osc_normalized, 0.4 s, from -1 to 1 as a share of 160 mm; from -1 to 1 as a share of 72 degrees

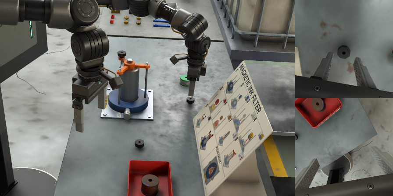R 564 -266 283, 0 0 -100, 0 -100 0, 110. L 675 353 63, 0 0 -100, -24 97 0, 44. Base. Camera 1039 -1116 947, -30 80 -53, 92 38 5

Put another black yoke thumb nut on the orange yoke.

[0.000, 0.000, 0.000, 0.000, 0.000, 0.000, -1.00, 0.000, 0.000, -0.016, 0.000, -0.001, 0.019, 0.21, 0.000, 0.000, 0.000]
